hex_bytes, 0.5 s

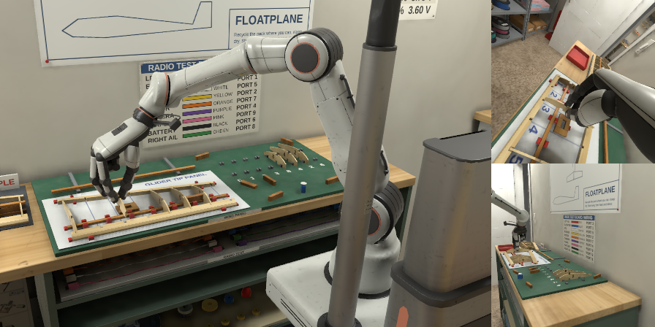R -305 591 1147, -3 100 -3, -88 -5 -47, 0, tips 21 55 177, 33 76 179, 9 76 178, -15 59 84, -31 57 76. Camera 669, 2 40 92, 100 -4 0

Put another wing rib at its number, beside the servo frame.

81281D88A800800800FFF800800800800800800800800800800800800800800800
